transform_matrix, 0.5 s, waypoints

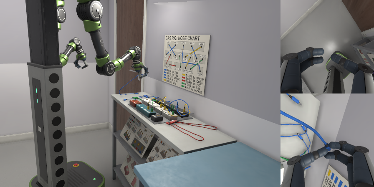R 646 -196 1038, 71 -12 -69, 70 9 71, 0, tips 0 -7 128, 12 13 131, -12 -1 127. L 359 341 1059, 11 31 -94, 48 -85 -23, 16, tips 0 17 130, 12 -16 131, -12 -16 131. Base. Camera -721 -1387 1334, 72 65 -24, 68 -73 3
right matrix: 0.024 0.701 0.713 0.646 0.989 0.089 -0.120 -0.196 -0.148 0.708 -0.691 1.038; gripper: 0.000; thumb: 0.000 -0.007 0.128; index: 0.012 0.013 0.131; middle: -0.012 -0.001 0.127
left matrix: 0.871 0.480 0.109 0.359 0.428 -0.848 0.312 0.341 0.242 -0.225 -0.944 1.059; gripper: 0.016; thumb: 0.000 0.017 0.130; index: 0.012 -0.016 0.131; middle: -0.012 -0.016 0.131
base: 0.000 0.000 0.000

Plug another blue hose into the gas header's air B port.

right matrix: 0.374 0.467 0.802 0.577 0.896 -0.406 -0.181 -0.281 0.240 0.786 -0.570 1.114; thumb: 0.000 0.008 0.118; index: 0.012 -0.008 0.117; middle: -0.012 -0.007 0.122
left matrix: 0.871 0.480 0.109 0.358 0.428 -0.848 0.312 0.341 0.242 -0.225 -0.944 1.059; gripper: 0.015
